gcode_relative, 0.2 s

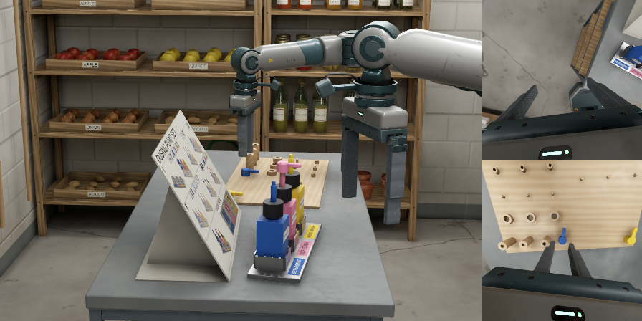R 511 -665 82, 0 0 -100, 67 74 0, 34. L 674 310 255, 0 0 -100, 0 -100 0, 128. Base. Camera 1323 1401 679, -35 -90 -27, -93 36 0

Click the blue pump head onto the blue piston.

T1 G91 G1 X0.4 Y1.1 Z-9.0 A0.0 B0.0 C-0.3 S34.5
